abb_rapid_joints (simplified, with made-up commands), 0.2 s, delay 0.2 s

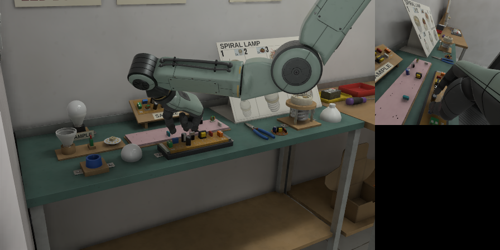R joints 14 20 71 -40 -110 144, 503 -271 71, 12 -37 -92, -93 -36 2, 11, tips 19 35 148, 21 76 150, 8 53 81, -13 51 72. Torso joints 757. Base. Camera 482 715 472, 0 -93 -37, -100 0 1
MoveAbsJ [14.1,20.4,70.6,-40.3,-109.9,144.4], v10, fine, tool0;
g_MoveTo 10.6;
Set_thumb [19.4,34.8,148.3];
Set_index [20.9,76.4,149.7];
Set_middle [8.2,52.6,81.1];
Set_ring [-13.4,50.6,72.3];
Set_torso [757.3];
Set_base [0.0,0.0,0.0];

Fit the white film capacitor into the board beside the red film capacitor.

MoveAbsJ [24.5,14.3,79.5,-43.2,-105.2,134.1], v300, fine, tool0;
Set_thumb [19.7,34.9,148.3];
Set_index [20.7,77.3,150.1];
Set_middle [8.2,50.5,87.4];
Set_ring [-13.4,48.4,78.8];
Set_base [0.2,0.0,0.0];
